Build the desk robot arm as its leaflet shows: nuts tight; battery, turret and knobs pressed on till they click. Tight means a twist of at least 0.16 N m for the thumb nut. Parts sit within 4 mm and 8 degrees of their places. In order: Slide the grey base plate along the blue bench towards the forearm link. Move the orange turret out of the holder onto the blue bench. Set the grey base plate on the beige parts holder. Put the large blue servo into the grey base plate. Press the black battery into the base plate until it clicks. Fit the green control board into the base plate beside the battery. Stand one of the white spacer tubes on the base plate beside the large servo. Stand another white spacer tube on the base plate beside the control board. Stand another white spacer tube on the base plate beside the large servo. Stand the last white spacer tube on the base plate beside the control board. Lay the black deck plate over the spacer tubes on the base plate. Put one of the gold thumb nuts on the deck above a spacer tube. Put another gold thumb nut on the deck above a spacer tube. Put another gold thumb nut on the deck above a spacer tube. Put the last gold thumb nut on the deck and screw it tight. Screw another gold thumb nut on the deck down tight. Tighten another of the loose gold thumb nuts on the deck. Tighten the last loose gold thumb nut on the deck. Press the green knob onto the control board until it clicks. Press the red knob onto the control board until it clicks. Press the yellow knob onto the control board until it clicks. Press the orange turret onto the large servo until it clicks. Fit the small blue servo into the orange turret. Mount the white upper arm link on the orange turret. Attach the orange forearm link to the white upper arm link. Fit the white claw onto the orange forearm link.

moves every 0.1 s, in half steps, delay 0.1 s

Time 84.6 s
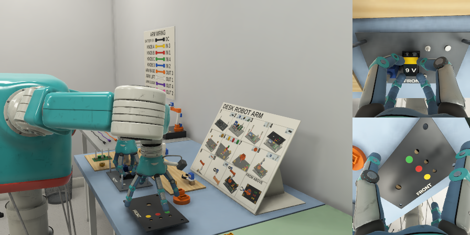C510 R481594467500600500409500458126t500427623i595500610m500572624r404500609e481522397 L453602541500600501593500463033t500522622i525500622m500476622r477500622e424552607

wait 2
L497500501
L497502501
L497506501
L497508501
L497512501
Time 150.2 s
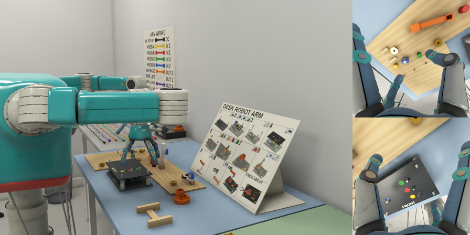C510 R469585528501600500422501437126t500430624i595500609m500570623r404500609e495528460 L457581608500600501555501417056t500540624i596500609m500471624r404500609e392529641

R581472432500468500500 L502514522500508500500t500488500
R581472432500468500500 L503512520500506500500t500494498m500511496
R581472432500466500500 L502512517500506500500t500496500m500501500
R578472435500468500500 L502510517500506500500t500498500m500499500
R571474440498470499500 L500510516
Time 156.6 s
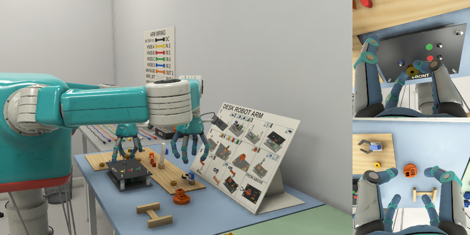C510 R508573496500600501466501406066t500460623i539500623m500540623r460500623e494521425 L454587541500600501585501448016t500514622i575500622m500485622r425500622e427539608

L491492407500484500500
L492494421498484499500
L494502443499486497500
L496512461501490498500
L497518480
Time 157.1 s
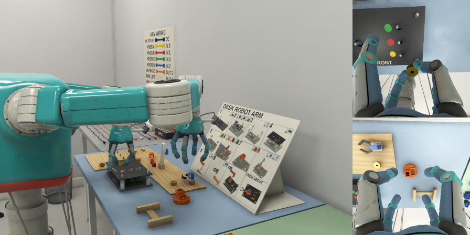C510 R508573496500600501466501406067t500460623i540500623m500540623r460500623e494521425 L452586518500600501592500462016t500514622i575500622m500485622r425500622e434539588

L499518493498498499500
L500510500
hold
hold
hold
L499500502499500502500
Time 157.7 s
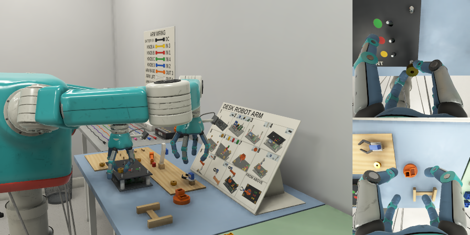C510 R508573496500600501466501406067t500460623i540500623m500540623r460500623e494521425 L452590516501600501593500464016t500514622i575500622m500485622r425500622e435541586

L502504505
L502504505497502501500
L503504504
L500506500
L498506499
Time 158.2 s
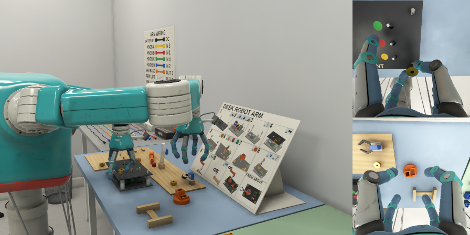C510 R508573496500600501466501406067t500460623i540500623m500540623r460500623e494521425 L453592517500600499593500463016t500514622i575500622m500485622r425500622e434542587

L498506499
L500508500
L498506499
L498502499
L498500499m500517490
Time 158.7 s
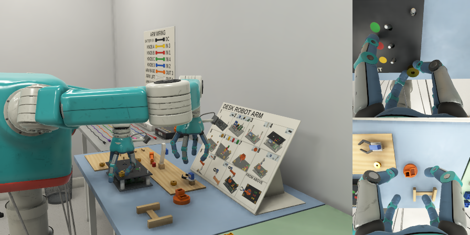C510 R508573496500600501466501406067t500460623i540500623m500540623r460500623e494521425 L453594517500600499593500463014t500513622i575500622m500485622r425500622e434544587

Lt500489494m500518490
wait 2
Rt500508500i492500500m500492500r509500500 Lt500494497m500509496
Rt500512500i488500500m500488500r512500500 Lt500501500m500501500
Rt500512500i488500500m500488500r512500500 Lt500502500m500499500
Rt500503500i497500500m500497500r503500500 Lt500503500m500497500
Rt500507498i489500497m500489497r512500497 Lt500503500m500496500
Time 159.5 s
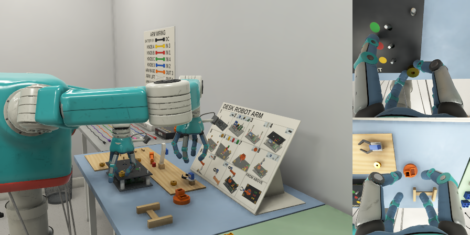C510 R508573496500600501466501406047t500470623i531500623m500531623r470500623e494521425 L453594517500600499593500463017t500515623i575500622m500484622r425500622e434544588

Rt500503500i497500500m500497500r504500500 Lt500504500i501500499r499500499
Rt500506498i491500497m500491497r509500497 L498498499i504500498r496500498
Rt500514495i481500492m500481492r519500491 Lt500503500i511500494m500498500r488500494
Rt500502499i497500499m500497499r503500499 Li514500492r488500493
Rt500506498i491500497m500491497r510500497 Lt500502501i514500491m500498501r486500491
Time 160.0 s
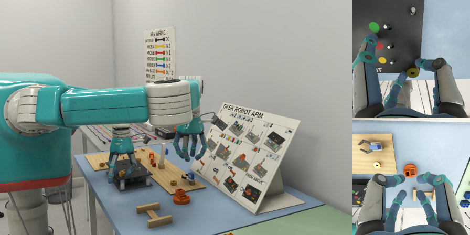C510 R508573496500600501466501406027t500479621i519500620m500520620r481500620e494521425 L453595517500600499593500463026t500520622i579500620m500481622r421500620e434544587

Rt500493504i511500505m500510505r489500505 Li510500493r489500492
Ri509500504 Li507500494
Rm500509504
Li503500497r498500498
Rt500499500 L498488499
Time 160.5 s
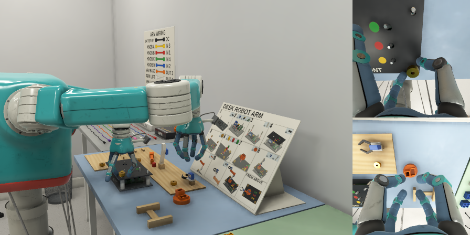C510 R508573496500600501466501406032t500477623i523500623m500522623r478500622e494521425 L453595517500600499593500463030t500522623i594500610m500479623r405500610e434544587

L498474499r499500499
L499466506500498500500
L500466518500494500500
R495502509 L502474542500492500500
R489512521 L505486571500492500500
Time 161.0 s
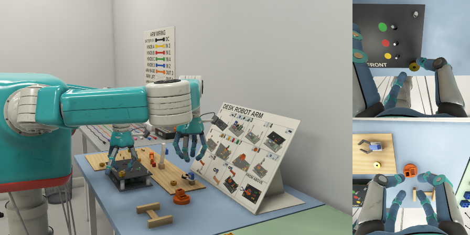C510 R508573496500600501466501406035t500476623i524500623m500524623r476500623e494521425 L453589519500600499594500465030t500522623i596500608m500479623r404500608e434541589

R480524542 L506496590500492500500
R470538561 L505498596502490501500
R464546571 L506498599502490501500
R463546573 L506498599502490501500
R467542566 L506498599501490498500
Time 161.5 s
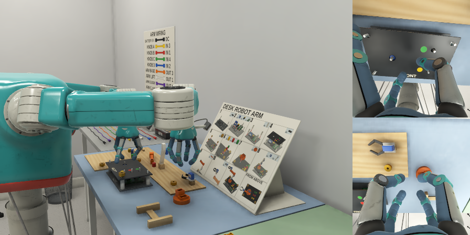C510 R503582509500600501466501406035t500476623i524500623m500524623r476500623e496526436 L455587542499600499596500474030t500522623i596500608m500479623r404500608e426540609

R473534556 L506498599501490498500
R478524541 L506498599502490501500
R486516526 L505498596502490501500
R491508513 L506498594503490499500
R495500504 L506498587501490498500
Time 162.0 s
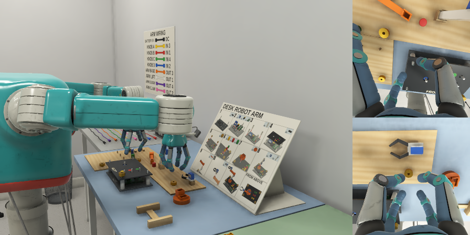C510 R496591523500600501466501406035t500476623i524500623m500524623r476500623e496532450 L457588569500600500599500483030t500522623i596500608m500479623r404500608e412538626

L505500575500490500500
L503506558502492501500
L503510538
L500514518500496500500
L499512506
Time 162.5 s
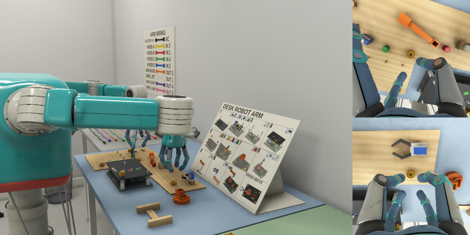C510 R496591523500600501466501406035t500476623i524500623m500524623r476500623e496532450 L459589588500600501600500490030t500522623i596500608m500479623r404500608e403537634

hold
hold
hold
Lt500502501i499500501m500497501r501500501
Lt500515504i494500505m500485504r506500505
Lt500530504i486500510m500467504r514500510
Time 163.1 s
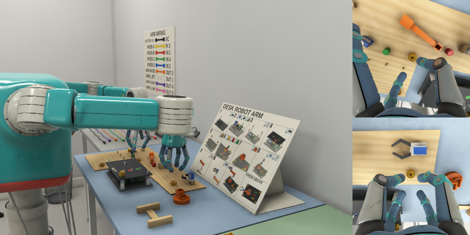C510 R496591523500600501466501406035t500476623i524500623m500524623r476500623e496532450 L459591589500600501600500492032t500523624i596500609m500477624r404500609e402538634

Lt500544500i480500513m500456500r520500513
Lt500535497i482500511m500462496r518500511
Lt500522495
Lt500510497
Lt500504498
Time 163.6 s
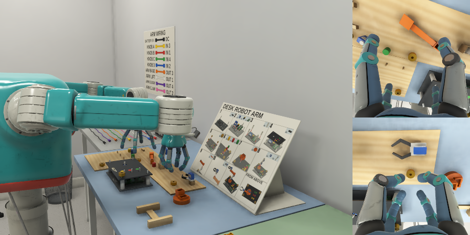C510 R496591523500600501466501406035t500476623i524500623m500524623r476500623e496532450 L459591589500600501600500492126t500570624i575500623m500430624r425500623e402538634

hold
hold
R497516501
R496536500
R496548500 L498498499
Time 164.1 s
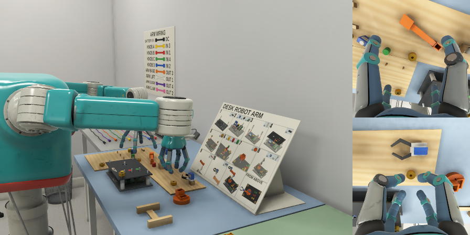C510 R496594523500600501466501406035t500476623i524500623m500524623r476500623e496533450 L459591588500600501600500492126t500572623i573500623m500428623r427500623e402538634

R497550501t500504500i496500500m500496500r503500500
R497542501t500505500i495500500m500495500r504500500
R498526499t500505500m500495500
R498510499t500505500i495500500m500495500r504500500
R498500499t500505500i495500500m500495500r504500500
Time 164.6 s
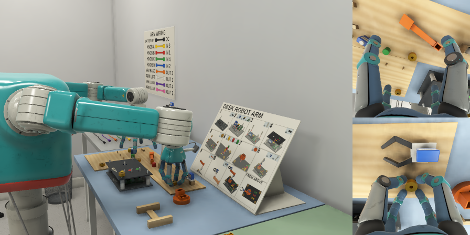C510 R495605524500600501466501406026t500481623i520500623m500520623r479500623e495539451 L459591588500600501600500492126t500572623i573500623m500428623r427500623e402538634

Rt500505500i495500500m500495500r504500500
Ri495500500m500494500r504500500
Rt500500499i500500499m500499499r504500500
Rt500502499i497500499m500497499r501500500
Rt500508496i490500495m500489494r508500496
Rt500513494i483500492m500483491r514500492
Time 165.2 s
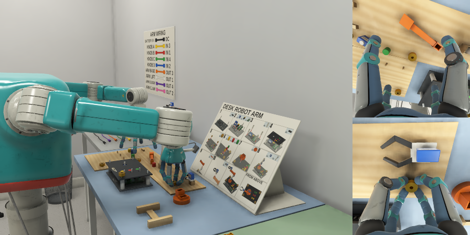C510 R495605524500600501466501406020t500483623i518500624m500517624r483500623e495540451 L459591588500600501600500492126t500572623i573500623m500428623r427500623e402538634

R498496499t500512495r513500493 Lt500496500i495500500m500504500r505500500
R498482499t500511495i485500493m500484492 Lt500487500i488500500m500512500r512500500
R496466500499500497500m500485493
R476454503 Lt500493500i495500500m500504500r505500500
R450450505 Lt500499501i496500501m500504501r504500501
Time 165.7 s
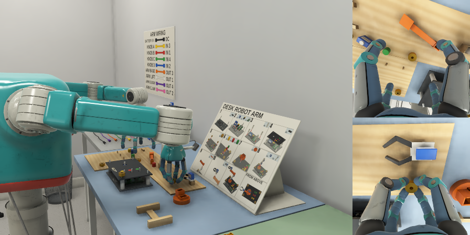C510 R495602524500600501466501406017t500485623i516500623m500516623r485500622e496538451 L459591588500600501600500492110t500562623i563500624m500438624r437500624e402538634

R433448507500502500500e501470514 Lt500503500i499500499m500502499r501500499
R426448508 Lt500501500i498500499r502500499
R433454507 Lt500498499i499500499m500501499r501500499
R443466506 Lt500494501i493500501m500507501r507500501
R460484503499502502500 Lt500498500i499500500m500499500r501500500
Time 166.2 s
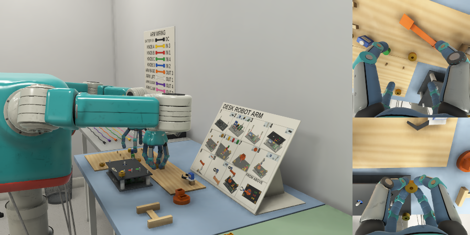C510 R479589525501600501465501406017t500485623i516500623m500516623r485500622e496531455 L459591588500600501600500492106t500561623i560500623m500441623r440500623e402538634

R474500502 Li501500500m500499500r499500500
R486510501
R494516499
R498510499
hold
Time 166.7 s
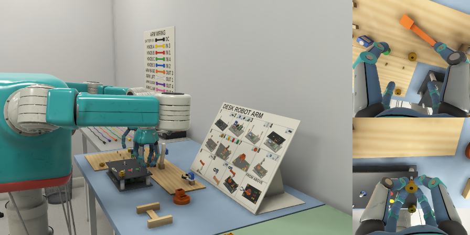C510 R472589526500600500464500407017t500485623i516500623m500516623r485500622e496531457 L459591588500600501600500492104t500559623i559500624m500442623r441500624e402538634

hold
hold
R500500500501498498500
R502502501
R500504500
R500504500501500498500
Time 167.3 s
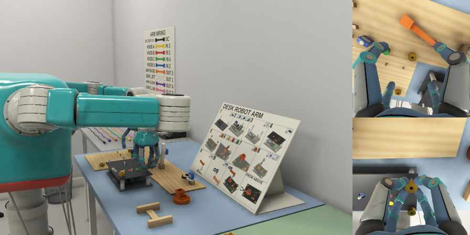C510 R473591526501600501465501406017t500485623i516500623m500516623r485500622e496532457 L459591588500600501600500492104t500559623i559500623m500441623r441500624e402538634

R500506500
R498506499
R498506499
R498508499i485500492m501484492
R500506500t500512494i484500491m501483491r514500493
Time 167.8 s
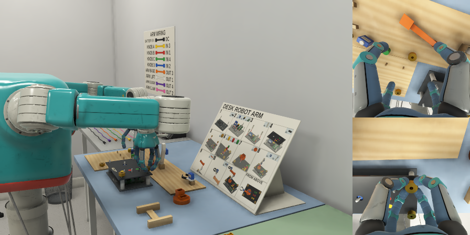C510 R473593526502600501465502406017t500485623i516500623m500516623r485500622e495533457 L459591588500600501600500492104t500559623i559500623m500441623r441500624e402538634

R500502500
R499500502t500511494i485500492m501484492r513500493
Rt500512494i484500492m501482491r515500493
Rt500513493i482500490m501480489r517500491
Rt500514493i481500490m501479489
R498498499m501479489
Rm501479489
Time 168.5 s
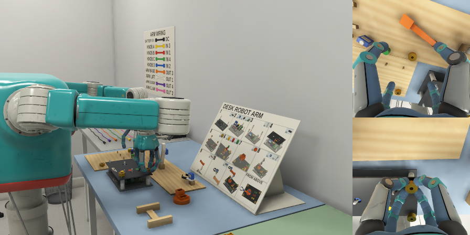C510 R473594526502600501465501406016t500486623i515500623m500516623r485500622e495534457 L459591588500600501600500492104t500559623i559500623m500441623r441500624e402538634

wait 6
Rt500513493i482500490m501481489 Lt500499500m500501500
Rt500506497i491500496m500490496r508500496 Lt500491500i492500500m500509500r508500500
Rt500499500i500500501m500500501r500500501 Lt500488500i489500500m500512500r511500500
Rt500498500i502500500m500502500r498500500 Li489500500m500512500r511500500
R498498499t500497500i503500500m500503500r497500500 Lt500494500i489500500m500512500r511500500
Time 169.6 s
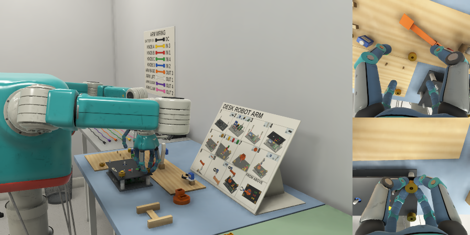C510 R473594526502600501465502406019t500484623i516500624m500517624r484500623e495534457 L459591588500600501600500492087t500550624i552500623m500450623r448500624e402538634

Rt500497500i503500499m500503499r496500499 Lt500497500i489500500m500512500r511500500
Rt500496500i504500500m500505500r495500500 Lt500496500i488500500m500512500r512500500
Ri503500500m500503500r497500501 Lt500494500i488500500m500512500r512500500
Rm500502500 Lt500491500i488500500m500512500r512500500
Rt500499500 Lt500488500i487500500m500511500r513500500
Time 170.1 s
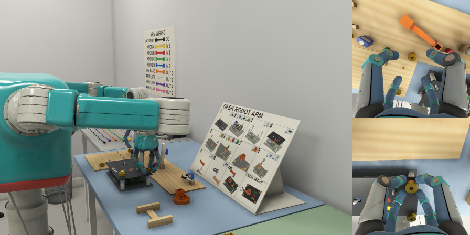C510 R473594526502600501465502406028t500479623i521500623m500521624r479500623e495534457 L459591588500600501600500492063t500542624i536500624m500466623r464500624e402538634

Lt500488500i494500500m500506500r506500500
Lt500487500i494500500m500504500r506500500
Lt500496499i493500498m500507498r507500498
Lt500493497i486500495m500513495r514500495
Lt500497499i496500499m500504499r504500499
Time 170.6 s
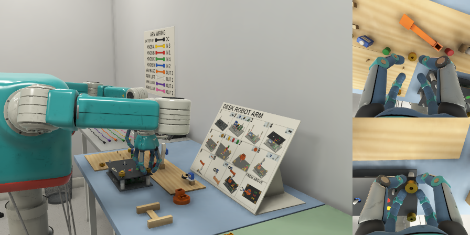C510 R473594526502600501465502406029t500479623i521500623m500521623r479500623e495534457 L459591588500600501600500492037t500527623i524500623m500477623r476500623e402538634

Lt500492498i493500498m500506498r507500498
Lt500502501i504500502m500496502r496500502
Lt500501501i506500502m500493502r494500502
Lm500493502
R500488500 Li504500501r496500501
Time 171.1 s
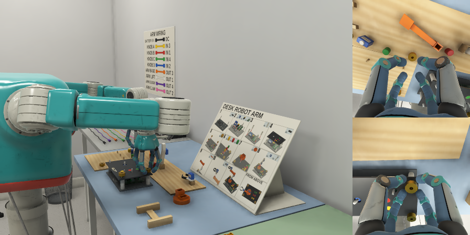C510 R473594526502600501465502406029t500479623i521500623m500521623r479500623e495534457 L459591588500600501600500492032t500524622i522500623m500479622r478500623e402538634

R499474502
R501460494
R506448480
R513442468
R518442458 L498496499501500498500
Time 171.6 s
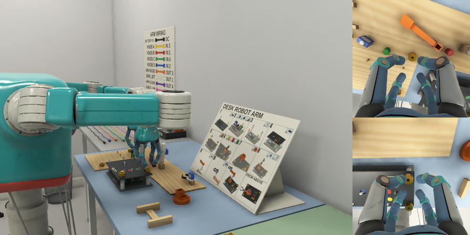C510 R474585524502600501465502406029t500479623i521500623m500521623r479500623e496530455 L459591588500600501600500492035t500524623i524500623m500476623r476500623e402538634

R519448456
R516458461
R511468472500502500500 L498498499
R508478481
R503486490
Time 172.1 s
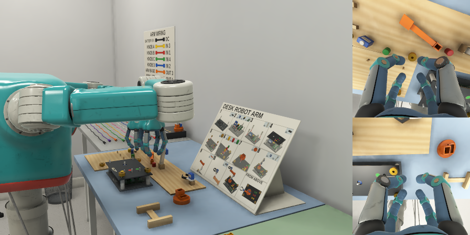C510 R479574514502600501464502407029t500479623i521500623m500521623r479500623e497522444 L459591588500600501600500492035t500524623i524500623m500476623r476500623e402538634

R500494496
hold
hold
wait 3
L499516497
L497534496
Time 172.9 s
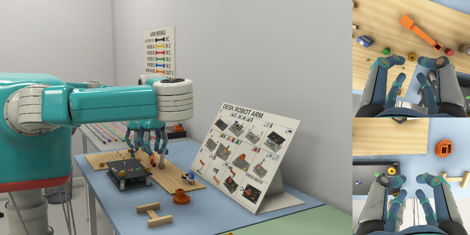C510 R479573513502600501464502407029t500479623i521500623m500521623r479500623e497522442 L459591588500600501600500492035t500524623i524500623m500476623r476500623e402538634

L497548496
L499552497t500497500i496500500m500503500r504500500
L498542499t500496500i495500500m500504500r505500500
L498526499t500496500m500504500
L498510499t500496500i495500500m500504500r505500500
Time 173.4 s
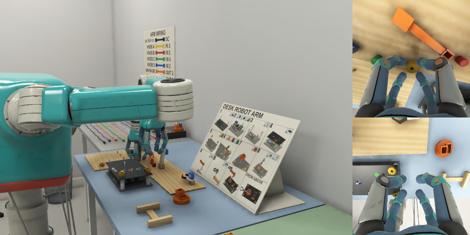C510 R479573513502600501464502407029t500479623i521500623m500521623r479500623e497522442 L459604588500600501600500492030t500521623i521500623m500478623r479500623e402544633

Lt500496500i495500500m500504500r505500500
Lt500496500i495500500m500504500r505500500
Lt500496500i495500500m500504500r505500500
Lt500496500i499500500m500505500r501500500
Lt500501500m500505500
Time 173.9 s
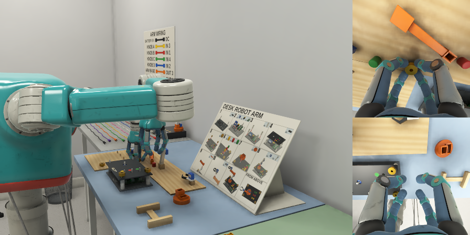C510 R479573513502600501464502407029t500479623i521500623m500521623r479500623e497522442 L459605588500600501600500492020t500517623i516500624m500483623r483500624e402545633

L498498499t500497499i493500497m500505498r507500497
Lt500491496i485500493m500512494r515500493
Rt500497500i504500500m500503500r497500500 L498496499t500486492i479500488m500517489r521500488
L498482499500498500500t500486492m500518489r521500488
Ri503500500 L498466495500496500500t500487493m500517490
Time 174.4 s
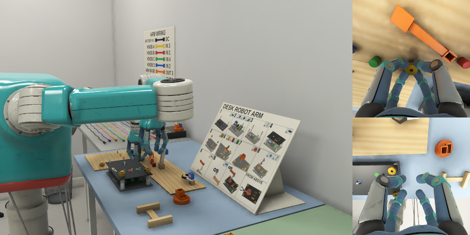C510 R479573513502600501464502407031t500477623i522500623m500522623r478500623e497522442 L459605588500600501600500492016t500515623i515500623m500485622r485500623e402545633

L495454475500492500500
L492448451500486500500
L491448432500482500500
L489448426500482500500
L488454433500484500500
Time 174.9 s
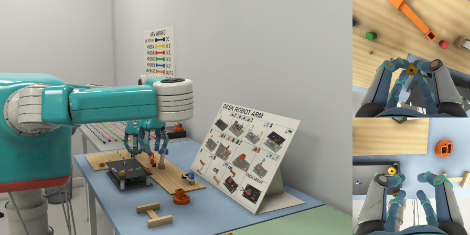C510 R479573513502600501464502407035t500476623i524500623m500524623r476500623e497522442 L457593576500600501600500503016t500515622i515500623m500486622r485500623e407541630

L490464442500486500500
L492482460500488500500
L495500475500490500500
L498512487500494500500
L498516495
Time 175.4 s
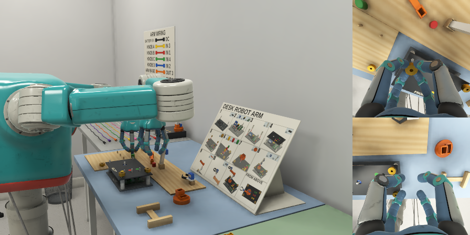C510 R479573513502600501464502407035t500476623i524500623m500524623r476500623e497522442 L455588565500600501599500515016t500515622i515500623m500486622r485500623e414540624

hold
hold
hold
L500500500
L500504500
L500506500501500498500
